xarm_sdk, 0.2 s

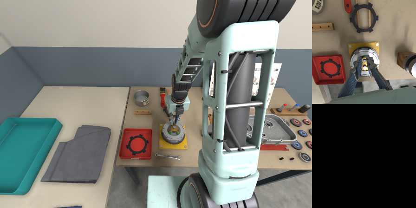R 398 46 121, 0 0 -100, 20 -98 0, 16. Base. Camera -4 136 752, 63 1 -77, 2 -100 0
arm.set_servo_cartesian([398.2, 45.7, 120.7, 179.8, 0.1, 11.5])
arm.set_gripper_position(100)
base.move(0.0, 0.0, 0.0)

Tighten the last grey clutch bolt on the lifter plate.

arm.set_servo_cartesian([396.8, 49.0, 120.8, 180.3, -0.1, 40.6])
base.move(0.0, -0.1, 0.0)
